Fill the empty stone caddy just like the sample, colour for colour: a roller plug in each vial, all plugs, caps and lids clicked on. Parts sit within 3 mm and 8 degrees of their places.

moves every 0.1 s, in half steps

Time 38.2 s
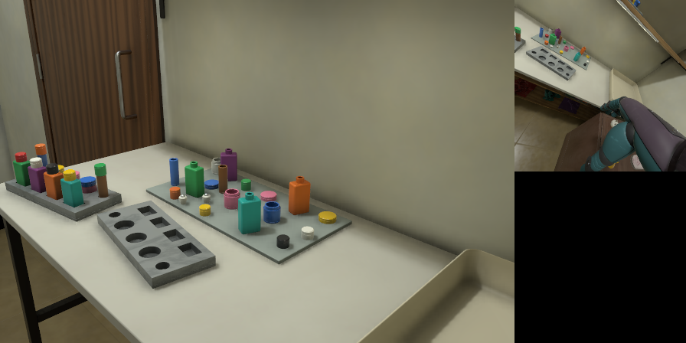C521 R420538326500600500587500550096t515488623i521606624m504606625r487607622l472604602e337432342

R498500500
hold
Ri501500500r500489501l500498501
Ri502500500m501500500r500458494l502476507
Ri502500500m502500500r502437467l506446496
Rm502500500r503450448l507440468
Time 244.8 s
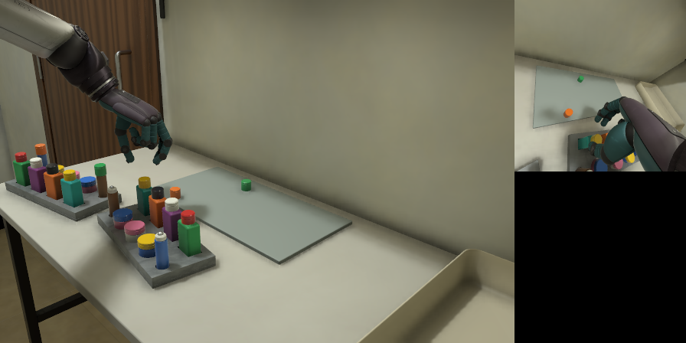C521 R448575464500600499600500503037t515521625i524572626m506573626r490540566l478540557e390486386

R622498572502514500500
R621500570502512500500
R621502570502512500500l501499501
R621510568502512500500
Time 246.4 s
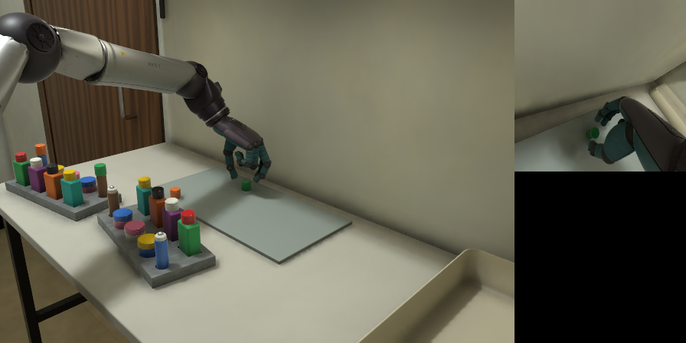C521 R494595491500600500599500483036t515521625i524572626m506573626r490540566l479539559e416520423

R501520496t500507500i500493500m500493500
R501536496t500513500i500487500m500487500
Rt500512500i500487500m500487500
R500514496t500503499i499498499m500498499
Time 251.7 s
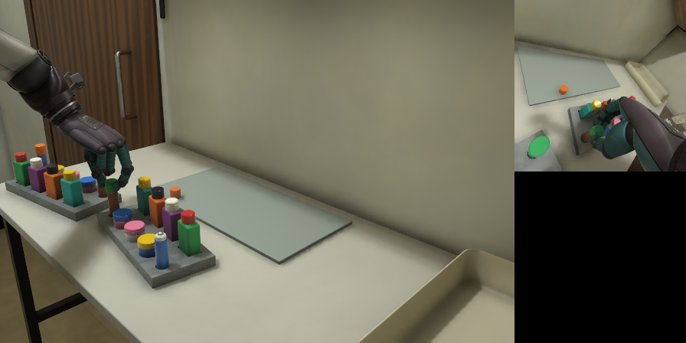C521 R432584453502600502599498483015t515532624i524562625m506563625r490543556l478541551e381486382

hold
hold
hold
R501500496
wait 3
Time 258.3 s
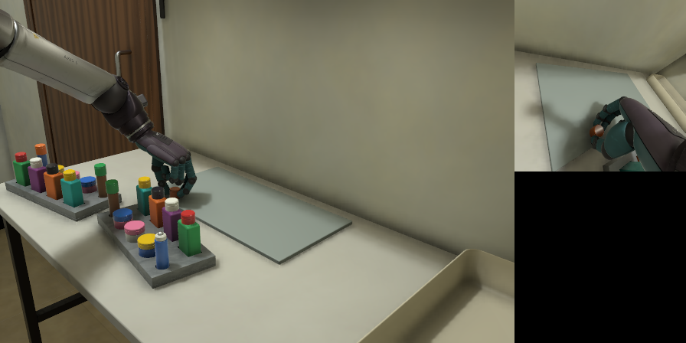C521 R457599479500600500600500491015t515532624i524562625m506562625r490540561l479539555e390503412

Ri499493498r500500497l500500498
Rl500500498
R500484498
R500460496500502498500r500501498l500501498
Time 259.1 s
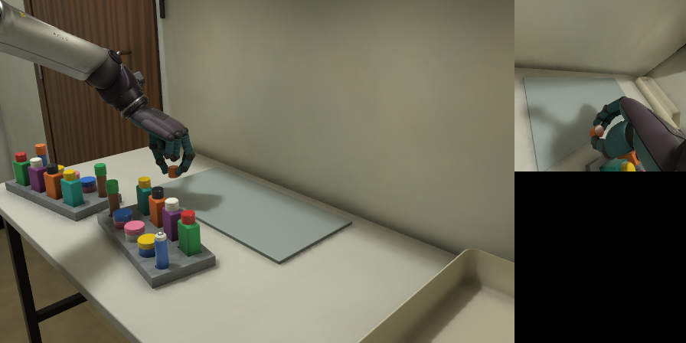C521 R457584475505600499599495485015t514532624i524562625m506562625r490541557l478541552e388499406

R512408402496520484500
R514432381494520485500r500501499l500501499
R514456369494520485500
R513474361494522487500
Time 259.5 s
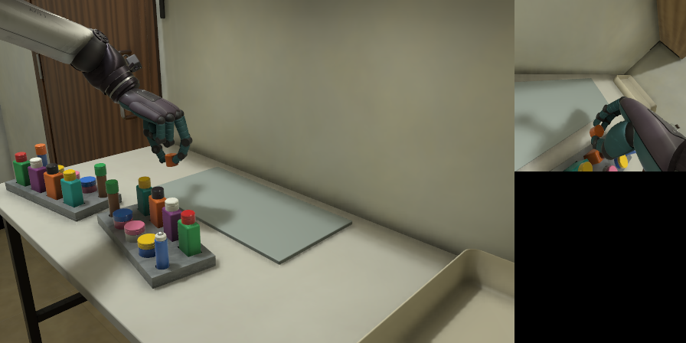C521 R460573456513599495595486474015t514532624i524562625m506562625r490542556l478542551e385491394

R511488358494522485500
R509496356494520485500
R505502356494520485500
R503508357494520485500
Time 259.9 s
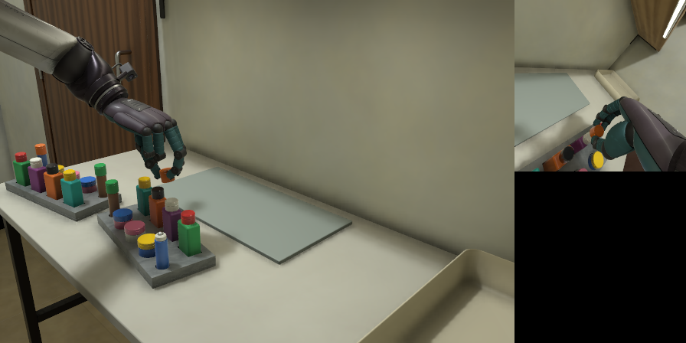C521 R461572433521597491590477464015t514532624i524562625m506562625r490542556l478542551e383485381

R499516361494520487500
R498526369494520487500
R497536394497518488500
R497544426497514490500
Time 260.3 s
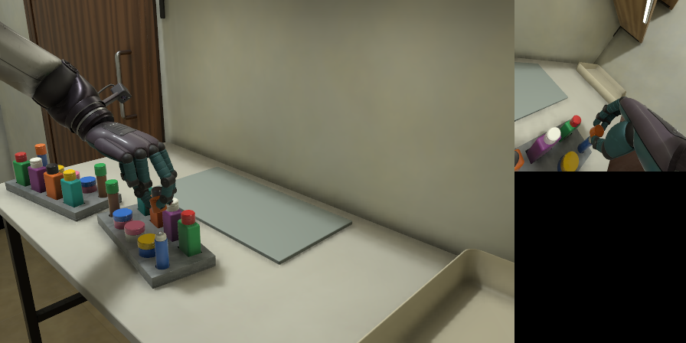C521 R461576413527595486584470455015t514532624i524562625m506562625r490542556l478542551e385481371

R499540458
hold
R501512492
hold
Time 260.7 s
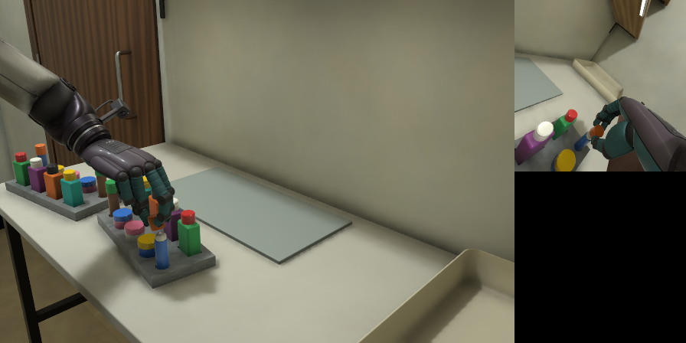C521 R461580409528595485582468453015t514532624i524562625m506562625r490542556l478542551e383482374

hold
hold
R500508498502500498500
R500516498501500494500
R503516496i498493498m501495499r500501500
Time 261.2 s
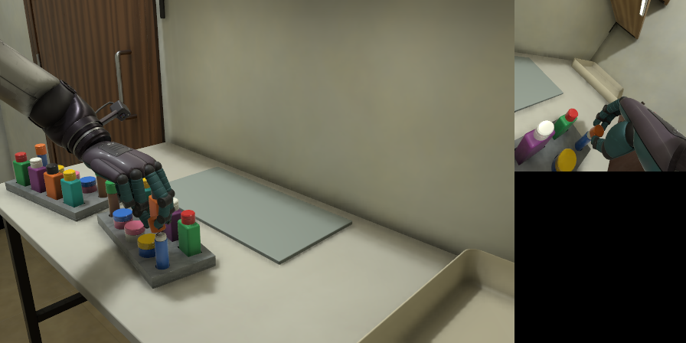C521 R461582409529594485582467453015t514532624i524562625m506562625r490542556l478542551e383483375

R505510493501500496500
R507504493502498502500
R507502493505500505500
R507502495510500515500
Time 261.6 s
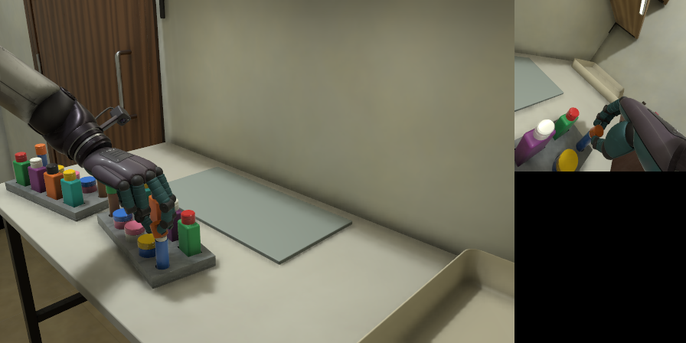C521 R462583409530594486582467453016t514532624i523562625m507562625r490543556l478542551e382483376

R507502495515500524500
R509502493520500532500
R509502491521500536500
R507502493518500530500
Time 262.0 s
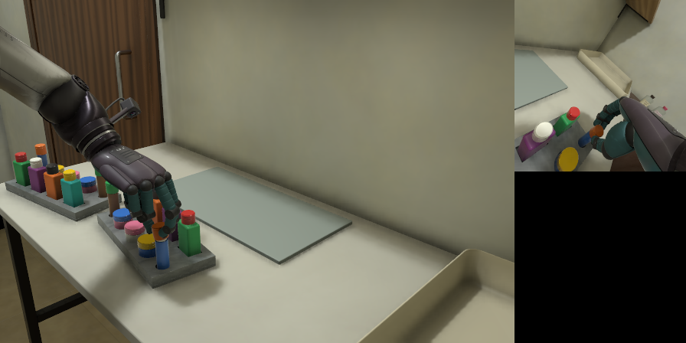C521 R463584408515599495586484451016t514532624i523562625m507562625r490543556l478542551e388480369

R505502495515500522500
R504500498510500513500
hold
hold
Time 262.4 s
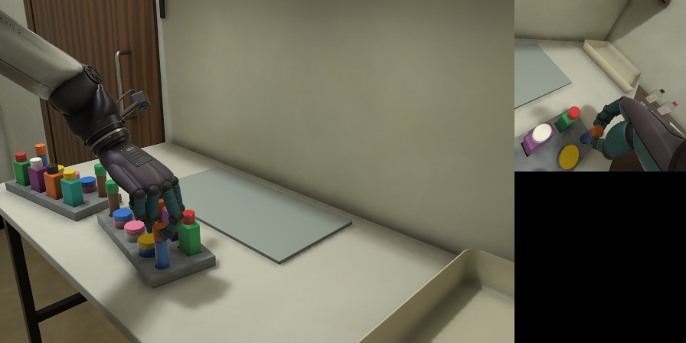C521 R463584408505600501587497450016t514532624i523562625m507562625r490543556l478542551e392479365

hold
hold
Rt501506498i500496499m500497499
R500498498t500501500i500499500m500499500
R500496498t500498500i500502500m500502500
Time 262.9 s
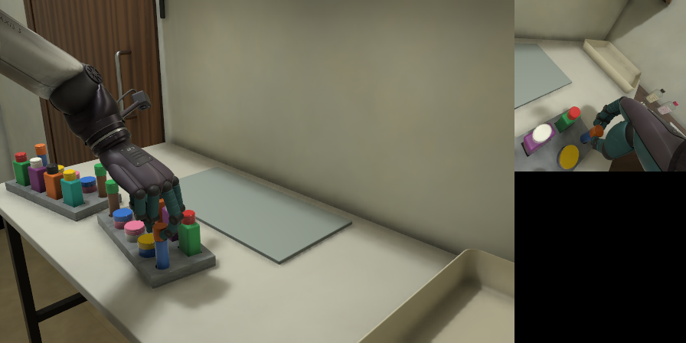C521 R463584408505600501587497450017t514531624i524562625m507562626r490543556l478542551e392479365

R500490498t500496500i499504500m500505500
R502478498t500493500i500508500m500508500r500499502l500499501
R503466496498500500500t501494500r500498504l501497503
R507464491496500499500r500499503l500498504
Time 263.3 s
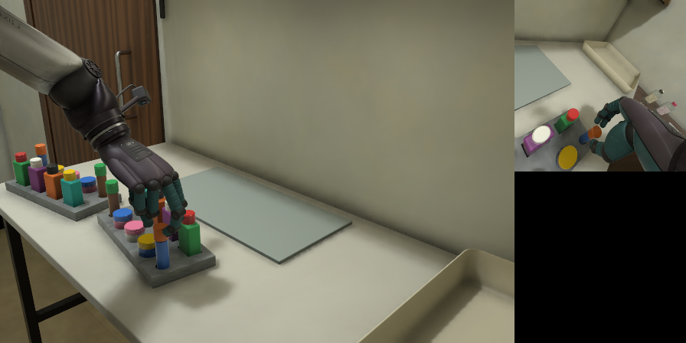C521 R463581408505600501587497450030t514524624i523570626m507570626r490542558l478541552e393479362

R514472486493500495500i500501500m499501500r500499506l500500505
R522482481491500491500l500499505
R526492481491500489500r500499505l501499504
R520502483491500491500r500500502
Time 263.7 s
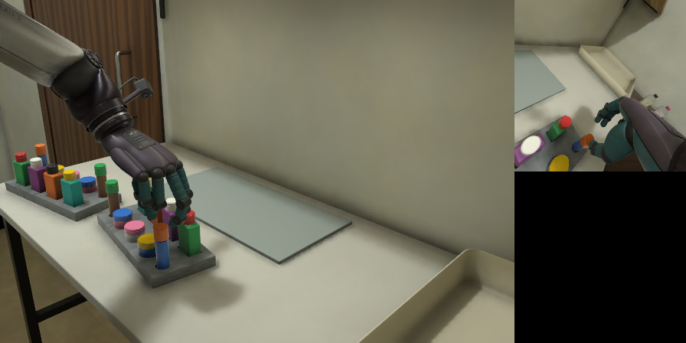C521 R466577406508600497586491450033t515523624i523571626m506571626r490540564l478539558e393479360

R513512488r500500502l501500501
R505520493l500500501
R500522496
R496522499
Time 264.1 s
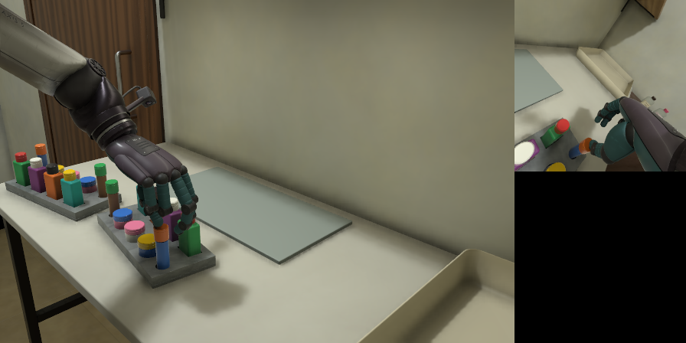C521 R468579405511599494586488451032t515524624i523571626m506571626r490540566l479539559e392479364

R494526499
hold
R500520496t499495502
R503508494t499492503
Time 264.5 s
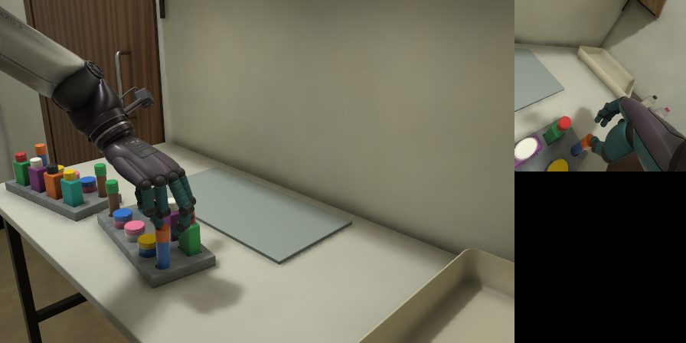C521 R467580405510599495586489451026t516530622i523571626m506571626r490540566l478539560e392479365

R507494493t499490504
R507488495t499489503
R506484497t499490502
hold
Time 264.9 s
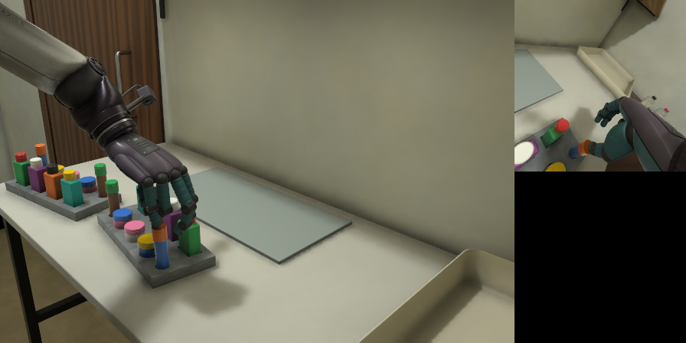C521 R468579405510599495586489451036t515520626i523571626m506571626r490540566l478539560e392479363

Rt500500499
Rt501504499
R500498498t501505499
hold
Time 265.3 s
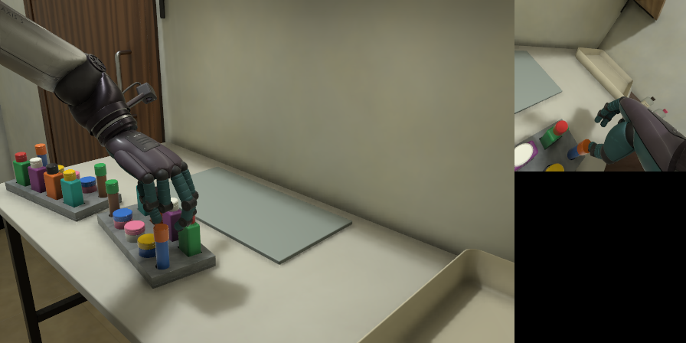C521 R468578405511599494586488451035t515521625i523571626m506571626r490540566l478539560e393479362

hold
R500478496502500502500t500489500i500512500m500512500
R501452496502500504500t500482500i500519500m500519500
R502418498505500507500
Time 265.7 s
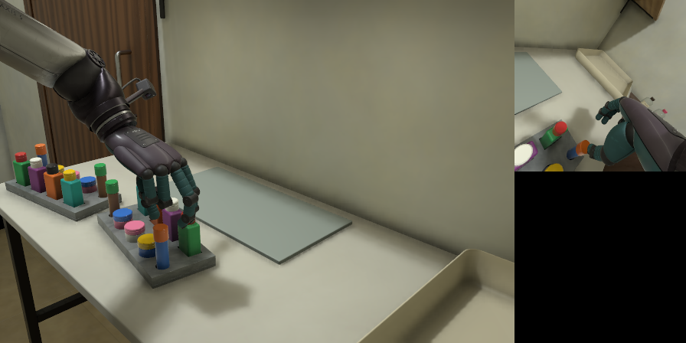C521 R468575405510599495586489451053t515513625i524581626m506582626r490540566l478539560e394479359

R502396498505500511500m500508499
R502386498508500513500
R501390496508500513500
R501410496505500509500
